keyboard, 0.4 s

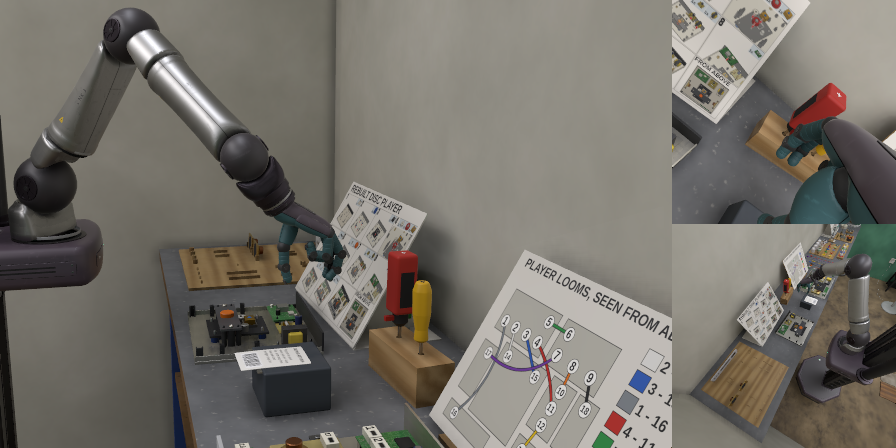R -44 354 1241, 0 100 0, 93 0 36, 58, tips 15 10 124, 24 83 126, 6 83 125, -10 40 66, -21 39 59. Base. Camera 1368, 0 21 98, 100 -1 0

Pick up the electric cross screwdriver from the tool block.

> d81 r73 w13 q1
